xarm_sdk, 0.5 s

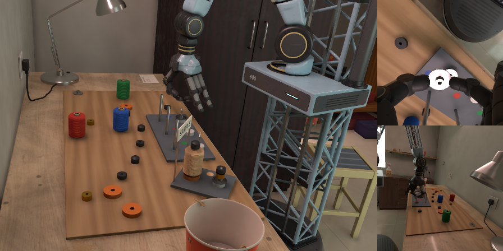R 405 -176 97, 0 0 -100, -41 91 0, 30, tips 0 -29 158, 30 107 171, 0 25 161, -30 106 172. Camera 1171 1010 623, -52 -75 -41, -85 52 11
arm.set_servo_cartesian([405.0, -175.9, 96.7, 179.9, 0.1, -156.1])
arm.set_gripper_position(170)
arm.move_thumb(0.0, -28.8, 158.2)
arm.move_index(30.3, 106.8, 171.0)
arm.move_middle(0.0, 24.9, 160.7)
arm.move_ring(-30.3, 105.9, 171.6)

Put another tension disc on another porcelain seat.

arm.set_servo_cartesian([438.6, -62.2, 109.7, 179.4, 0.3, -151.0])
arm.set_gripper_position(89)
arm.move_thumb(0.0, -25.0, 156.8)
arm.move_index(30.3, 111.9, 167.1)
arm.move_middle(0.0, 18.9, 158.4)
arm.move_ring(-30.3, 111.8, 167.9)
